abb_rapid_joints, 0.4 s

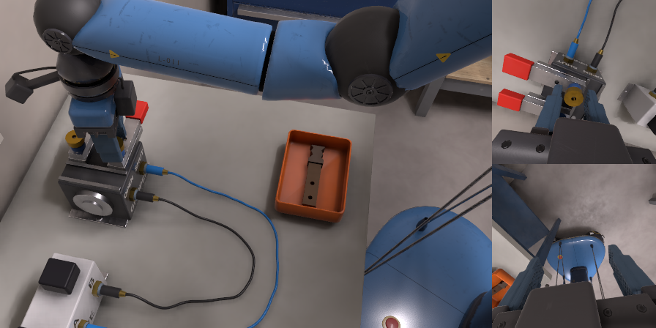R joints -19 22 92 0 -114 19, 528 -64 196, 0 0 -100, 0 -100 0, 94. L joints 26 34 61 0 -95 -168, 577 460 136, 0 0 -100, -62 79 0, 33. Torso joints 845. Base. Camera 173 690 721, 33 -45 -83, -79 -61 2
T_ROB_R: MoveAbsJ [-18.8,21.5,92.2,0.0,-113.7,18.7], vmax, fine, tool0;
T_ROB_R: g_MoveTo 94.0;
T_ROB_L: MoveAbsJ [26.1,34.2,60.7,-0.1,-94.8,-167.9], vmax, fine, tool0;
T_ROB_L: g_MoveTo 33.3;
Set_torso [845.1];
Set_base [0.0,0.0,0.0];

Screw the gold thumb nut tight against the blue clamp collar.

T_ROB_L: MoveAbsJ [26.1,34.0,60.8,-0.1,-94.7,-127.0], vmax, fine, tool0;
Set_base [-0.1,0.0,0.0];
